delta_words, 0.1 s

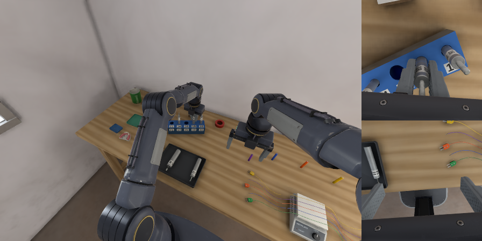R 242 490 324, 0 100 0, 89 0 -46, 110. L 82 650 669, 6 99 10, 86 0 -50, 17. Camera 1548, 0 71 71, 100 0 0

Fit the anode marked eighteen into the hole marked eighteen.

R right 0 tipaway 0 L down 7 tipaway 0 close 17
